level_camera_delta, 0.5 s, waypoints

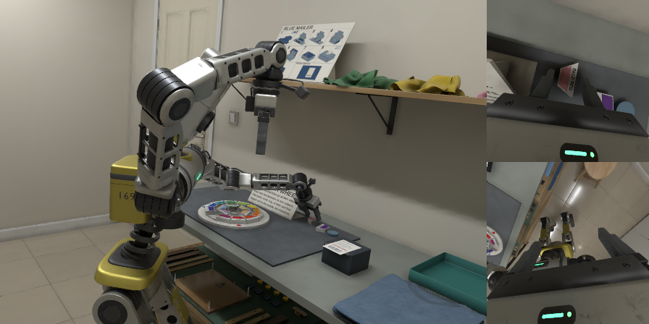R 56 148 927, 0 100 0, -5 0 -100, 110. L 361 557 1652, 44 81 39, 66 0 -75, 51. Base. Camera 598, 2 20 98, 100 -9 0

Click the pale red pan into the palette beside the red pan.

R500500500 L500509500 B500500500
